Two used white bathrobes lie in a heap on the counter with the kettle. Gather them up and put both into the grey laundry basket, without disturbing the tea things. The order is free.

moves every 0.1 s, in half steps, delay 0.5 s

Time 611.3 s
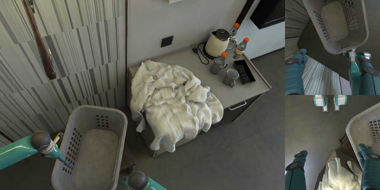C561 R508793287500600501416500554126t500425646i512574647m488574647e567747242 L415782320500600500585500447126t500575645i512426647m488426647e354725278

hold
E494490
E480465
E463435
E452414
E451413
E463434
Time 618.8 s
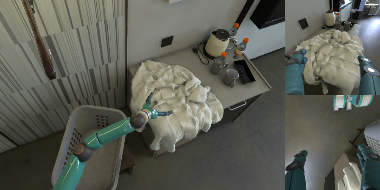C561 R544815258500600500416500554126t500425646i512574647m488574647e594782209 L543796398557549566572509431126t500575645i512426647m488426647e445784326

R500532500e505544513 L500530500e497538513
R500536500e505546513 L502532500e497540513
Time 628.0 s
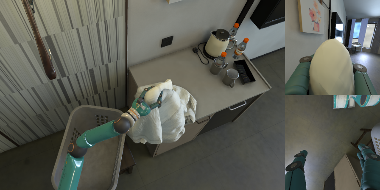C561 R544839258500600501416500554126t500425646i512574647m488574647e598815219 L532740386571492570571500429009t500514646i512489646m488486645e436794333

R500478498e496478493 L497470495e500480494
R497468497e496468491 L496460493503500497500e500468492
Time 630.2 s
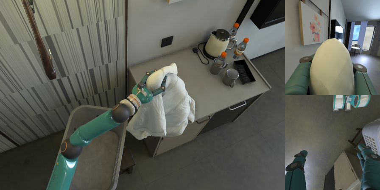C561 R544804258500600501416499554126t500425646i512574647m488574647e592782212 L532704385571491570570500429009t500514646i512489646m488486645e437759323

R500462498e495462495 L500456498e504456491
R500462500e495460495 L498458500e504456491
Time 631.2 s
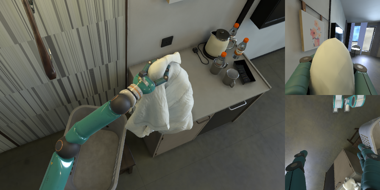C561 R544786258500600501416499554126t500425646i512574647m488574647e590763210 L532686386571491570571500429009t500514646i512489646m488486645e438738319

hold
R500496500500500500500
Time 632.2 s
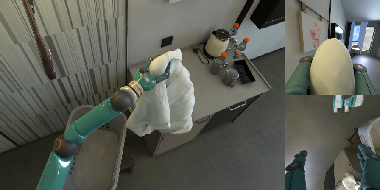C561 R544781258500600501416500554126t500425646i512574647m488574647e589757209 L532682386571492570571500429009t500514646i512489646m488486645e437732318

hold
hold
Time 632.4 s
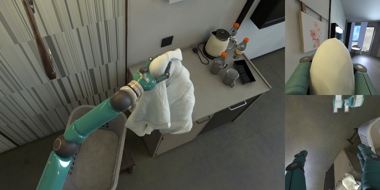C561 R544781258500600501416500554126t500425646i512574647m488574647e589757209 L532682386571492570571500429009t500514646i512489646m488486645e437732318

hold
hold
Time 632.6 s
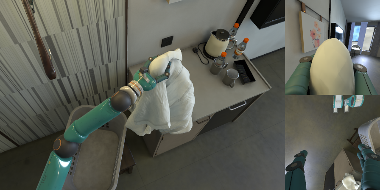C561 R544781258500600501416500554126t500425646i512574647m488574647e589757209 L532682386571492570571500429009t500514646i512489646m488486645e437732318

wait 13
L494468491505498497500
L488440485507496494500
L481412474508496492500m500521490
L476398471508494492500
L476392471510492491500
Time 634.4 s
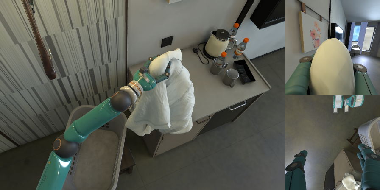C561 R544781258500600501416500554126t500425646i512574647m488574647e589756209 L532682386571492570571500429009t500514646i512489646m488486645e437732318

L476390471510492491500
L476390469512492491500
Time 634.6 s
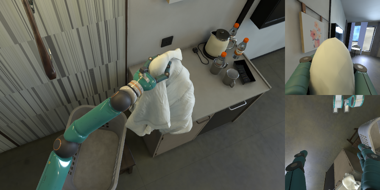C561 R544781258500600501416500554126t500425646i512574647m488574647e589756209 L532681386570491571571500430009t500514646i512489646m488486645e438731317

L473390468512492489500
L469394460512492489500m500521490
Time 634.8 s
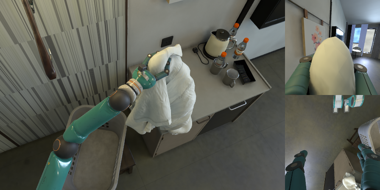C561 R544781258500600501416500554126t500425646i512574647m488574647e589756209 L530672384569488572572500431009t500514646i512489646m488486645e438727315

L463400452512492491500
L457410443510494491500
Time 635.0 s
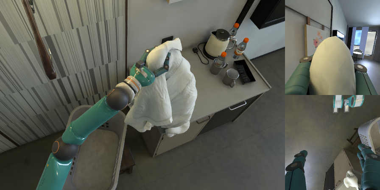C561 R544781258500600501416500554126t500425646i512574647m488574647e589756209 L528661381566484573574500433009t500514646i512489646m488486645e440721312

L450420434508496492500
L444434426505500495500
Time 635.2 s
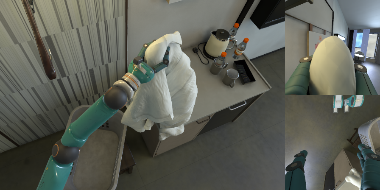C561 R544781258500600501416500554126t500425646i512574647m488574647e589756209 L525650379564480574576500435009t500514646i512489646m488487644e442715307

L440448418503504497500
L437462413502506500500
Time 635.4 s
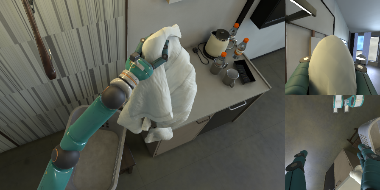C561 R544781258500600501416500554126t500425646i512574647m488574647e589756209 L522640375561475575578500437009t500514646i512489646m488487644e444709302

L436472411502506500500
L436480409500506500500
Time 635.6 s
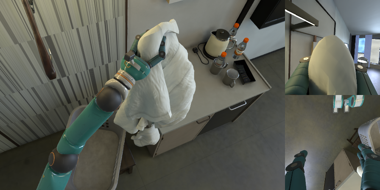C561 R544781258500600501416500554126t500425646i512574647m488574647e589756209 L518631370559472576579500439009t500514646i512489646m488487644e443705298

L436486411500506500500
L432490412500506500500
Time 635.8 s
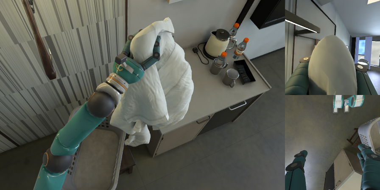C561 R544781258500600501416500554126t500425646i512574647m488574647e589756209 L512624362558470576579500439009t500514646i512489646m488487644e439703298

L431498416500504500500e454500506
L432504427498500500500m500521489e459500502
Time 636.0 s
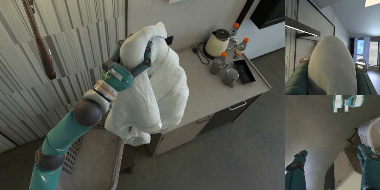C561 R544781258500600501416500554126t500425646i512574647m488574647e589756209 L505620353559470575578500438009t500514646i512489646m488487644e432702300

R500500498 L435512440499496502500
L435518448499494502500
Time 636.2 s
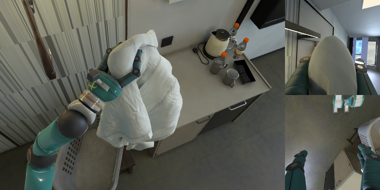C561 R544781258500600501416500554126t500425646i512574647m488574647e589756209 L498619344561470574577500436009t500514646i512489646m488487644e426701302

L434522453497492503500m500520490e478504503
L433524457497492503500e483506504
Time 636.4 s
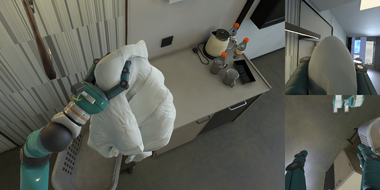C561 R544781258500600501416500554126t500425646i512574647m488574647e589756209 L491619335563471572576500435009t500514646i512489646m488487644e420701302

L438526460497492503500
L444522467498492500500
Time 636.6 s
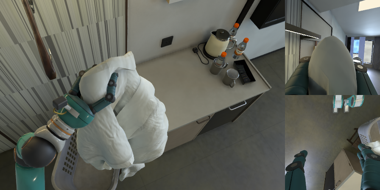C561 R544781258500600501416500554126t500425646i512574647m488574647e589756208 L484620326563472573575500434009t500514646i512489646m488487644e415701303

L456514474498494500500m500520490
L478506485
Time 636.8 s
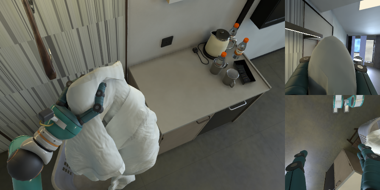C561 R544781258500600501416500554126t500425646i512574647m488574647e589756208 L477622321562474574577500436009t500514646i512489646m488487643e411701303

hold
L502496500
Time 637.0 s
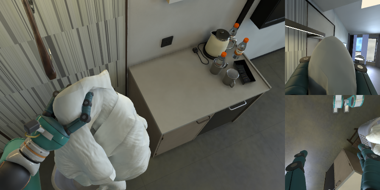C561 R544781258500600501416500554126t500425646i512574647m488574647e589756208 L469625316560476576579500438009t500514646i512489646m488487643e409702303

hold
hold
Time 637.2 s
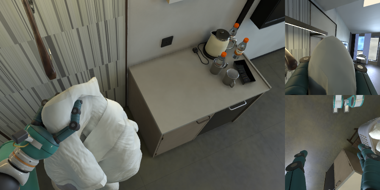C561 R544781258500600501416500554126t500425646i512574647m488574647e589756208 L463628312558477578580500441009t500514646i512489646m488487643e405702303

hold
hold
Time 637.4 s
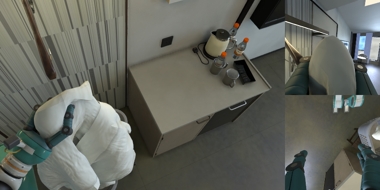C561 R544781258500600501416500554126t500425646i512574647m488574647e589756208 L460630311557478579581500442009t500514645i512489646m488486643e403702303

hold
L497520503498498500500
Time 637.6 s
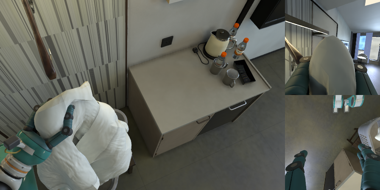C561 R544781258500600501416500554126t500425646i512574647m488574647e589756208 L460630311557479579581500442009t500514645i512489646m488486643e403702303

L493550506493496504500
L490578511487494507500
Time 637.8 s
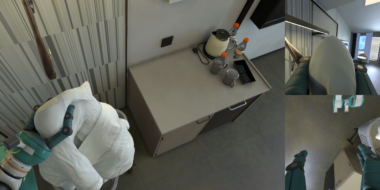C561 R544781258500600501416500554126t500425646i512574647m488574647e589756208 L460630311557479579581500442009t500514645i512489646m488486643e403702303

L486590512486494510500
L485598514484492510500
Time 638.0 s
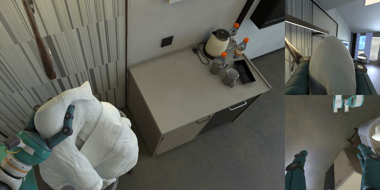C561 R544781258500600501416500554126t500425646i512574647m488574647e589756208 L460630311557479579581500442009t500514645i512489646m488486643e404702303

L484600518484492510500
L482596527482494511500
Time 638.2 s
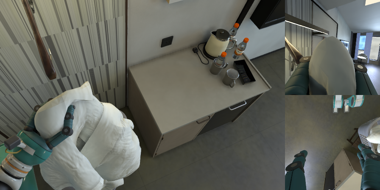C561 R544781258500600501416500554126t500425646i512574647m488574647e589756209 L460631311557479580581500442009t500514645i512489646m488486643e403703303

L480592534482492511500m500520490
L476586543484488508500e442536500
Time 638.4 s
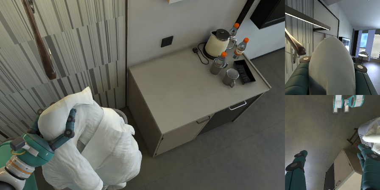C561 R544781258500600501416500554126t500425646i512574647m488574647e589756208 L459640312556485582583499444009t500514645i512489646m488486643e400706305

L474580552487484507500e436536493
L471574563489482505500e442538492
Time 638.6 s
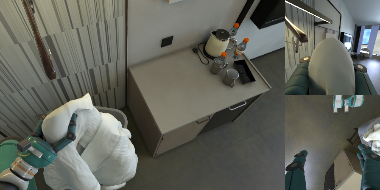C561 R544781258500600501416500554126t500425646i512574647m488574647e589756208 L458651314554492584584499446009t500514645i512489646m488486644e397710308

L470568569488480503500e450536492
L471566571488480503500
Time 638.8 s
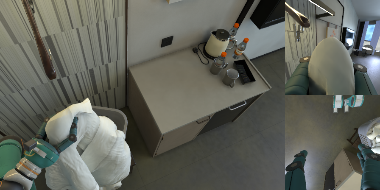C561 R544781258500600501416500554126t500425646i512574647m488574647e589756208 L456663317552499585585499448009t500514645i512489646m488486644e392715310

L470566568489482505500
L473572563489482505500i500517491
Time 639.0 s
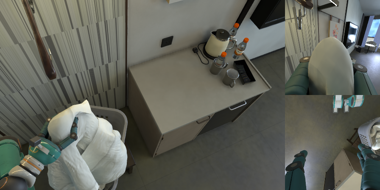C561 R544781258500600501416500554126t500425646i512574647m488574647e589756208 L453673322549506587587499451009t500514645i512489646m488486644e386719310

L477578555489482505500
L483586548484486504500
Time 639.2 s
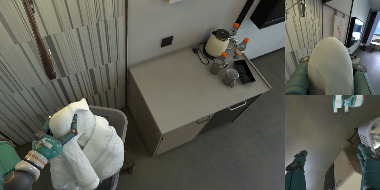C561 R544781258500600501416500554126t500425646i512574647m488574647e589757208 L450682328543511590590499457009t500514645i512489646m488486644e380724310

L485590539481494505500
L488594528479498505500i500517491
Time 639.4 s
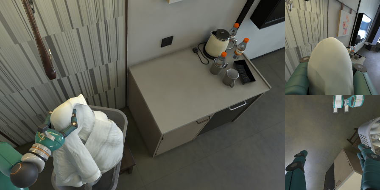C561 R544781258500600501416500554126t500425646i512574647m488574647e589756208 L447689337536515592593499464009t500514645i512489646m488486644e374728308

L492596518479500505500
L499598513479500505500i500517491
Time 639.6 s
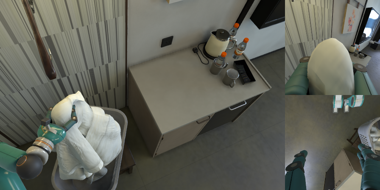C561 R544781258500600501416500554126t500425646i512574647m488574647e589756208 L444698344530520593595499470009t500514645i512489646m488486644e369731307

L502600508479500505500i500517491
L501600506479500505500
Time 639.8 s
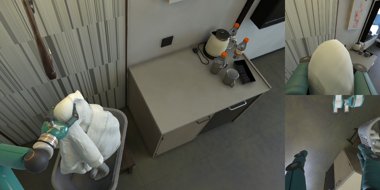C561 R544781258500600501416500554126t500425646i512574647m488574647e589756208 L442708349524525594597499475009t500514645i512489645m488486644e365733305

L501600506479500505500i500517491
L501600506477500506500
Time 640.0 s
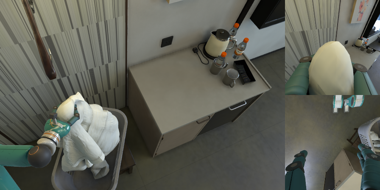C561 R544781258500600501416500554126t500425646i512574647m488574647e589756208 L440718353523533592597499476009t500514645i512490645m488486644e361735301

L501600504477500506500i500517491
L502600501479500505500
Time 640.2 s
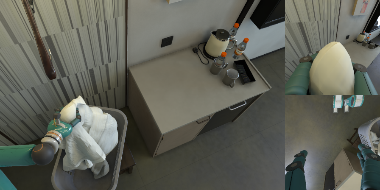C561 R544781258500600501416500554126t500425646i512574647m488574647e589756208 L440730355522540589597499476009t500514645i512490645m488486644e358735299

L502602501479498505500i500517491
L504604499483500504500
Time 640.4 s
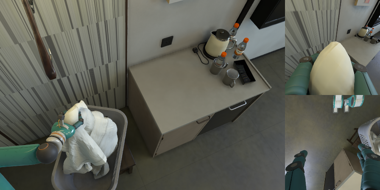C561 R544781258500600501416500554126t500425646i512574647m488574647e589756208 L440744356521549584597499476008t500514645i512490644m488486644e356736297

L503604497486500503500i500517491
L504602493486500503500
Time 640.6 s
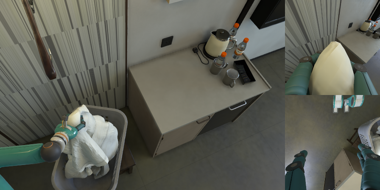C561 R544781258500600501416500554126t500425646i512574647m488574647e589756208 L441753356520555581597499476008t500514645i512491644m488486644e356736297

L504604491486500503500i500517490
L504604491486500503500
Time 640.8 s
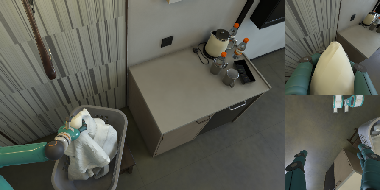C561 R544781258500600501416500554126t500425646i512574647m488574647e589756208 L441764357519561577597499476008t500514646i512491644m488486644e356737297

L506606490486500503500
L504606493486500503500e523532527
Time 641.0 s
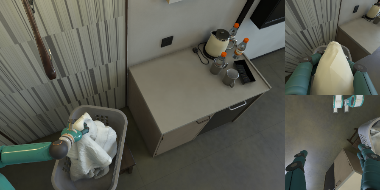C561 R544781258500600501416500554126t500425646i512574647m488574647e589756208 L441776357518567572597499476008t500514646i512491643m488486644e357738299

L505606495486500503500e523534527
L506604499488500503500e528540528
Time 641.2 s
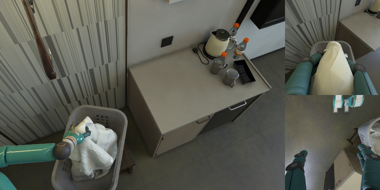C561 R544781258500600501416500554126t500425646i512574647m488574647e589756208 L442787356517570569597499476008t500514646i512491643m488486644e358740301

L504608501486500503500
L505606505486500503500
